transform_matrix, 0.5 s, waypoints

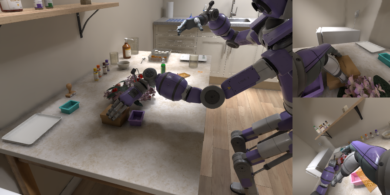R 475 -108 344, -6 94 -34, 100 4 -4, 96, tips 15 -12 123, 21 106 124, 4 106 125, -13 107 122. L 740 319 51, 61 12 -79, -3 -98 -18, 92, tips 16 6 125, 21 -97 127, 4 -105 125, -13 -105 122. Camera 359 1018 526, 28 -84 -47, -95 -30 -2
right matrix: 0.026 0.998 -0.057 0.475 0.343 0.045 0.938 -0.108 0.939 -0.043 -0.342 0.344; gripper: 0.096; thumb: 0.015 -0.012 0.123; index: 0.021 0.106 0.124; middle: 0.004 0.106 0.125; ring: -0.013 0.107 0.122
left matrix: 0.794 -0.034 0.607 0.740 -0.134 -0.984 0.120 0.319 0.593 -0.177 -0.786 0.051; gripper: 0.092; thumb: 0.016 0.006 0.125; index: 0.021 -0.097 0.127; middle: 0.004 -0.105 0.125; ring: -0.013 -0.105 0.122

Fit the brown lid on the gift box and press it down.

right matrix: 0.026 0.998 -0.057 0.476 0.343 0.045 0.938 -0.108 0.939 -0.044 -0.341 0.344
left matrix: 0.794 -0.033 0.607 0.740 -0.133 -0.984 0.121 0.319 0.593 -0.177 -0.785 0.041; gripper: 0.075; thumb: 0.014 -0.009 0.128; index: 0.020 -0.093 0.127; middle: 0.005 -0.095 0.126; ring: -0.012 -0.100 0.123
